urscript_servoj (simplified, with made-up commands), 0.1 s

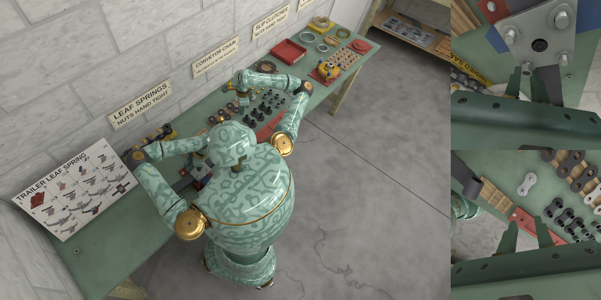R joints 127 74 -92 126 157 -131 49, 382 -326 244, 0 0 -100, 79 -62 0, 31. L joints 114 3 -101 117 -133 127 125, 370 36 130, 24 37 -90, -84 55 0, 18. Torso joints 248. Base. Camera -188 339 1268, 38 -37 -85, -70 -72 0
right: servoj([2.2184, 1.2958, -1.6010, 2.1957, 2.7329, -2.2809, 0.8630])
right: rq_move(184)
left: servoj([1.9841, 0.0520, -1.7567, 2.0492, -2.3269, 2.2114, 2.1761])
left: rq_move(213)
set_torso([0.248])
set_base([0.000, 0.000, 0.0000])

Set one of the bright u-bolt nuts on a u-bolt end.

left: servoj([1.9854, 0.0519, -1.7560, 2.0474, -2.3256, 2.2117, 2.1738])
left: rq_move(190)
set_base([0.000, 0.000, -0.0001])
